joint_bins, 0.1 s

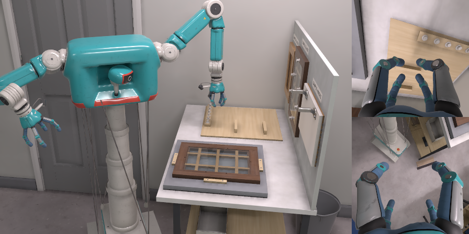R joints 31 69 -19 109 100 -94 41, 392 -332 1068, -6 42 -91, 100 -3 -8, 112, tips 0 -63 123, 63 0 123, 0 62 123, -63 0 123. L joints 16 135 -97 138 55 -14 71, 40 554 966, -1 8 -100, -81 -58 -3, 37, tips 0 26 123, 25 0 123, 0 -25 123, -25 0 123. Torso joints 551. Base. Camera 1846 -201 1769, -88 25 -41, 28 96 -1

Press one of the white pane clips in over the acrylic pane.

128 128 128 128 128 128 128 226 128 128 128 128 128 128 128 128 128 128 128 128 151 126 94 126 105 129 139 75 128 128 128 128 128 128 128 128 128 128 128 128 128 128 128 128
